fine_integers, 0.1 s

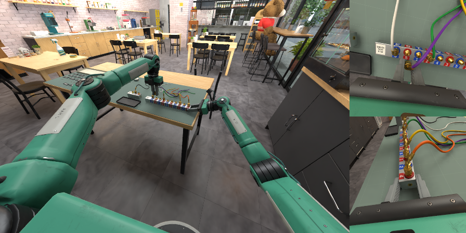R 767 90 20, 11 92 -38, 99 -12 0, 35. L 792 337 80, -1 0 -100, -12 -99 0, 15. Camera 139 23 470, 74 20 -64, 26 -97 0
76718,8983,2027,-16005,-14084,-10672,3475,79243,33736,7999,31354,-1880,-111,1486

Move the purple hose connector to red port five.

76719,9049,2008,-16024,-14071,-10676,2443,79173,33994,6621,31398,-1952,-129,813
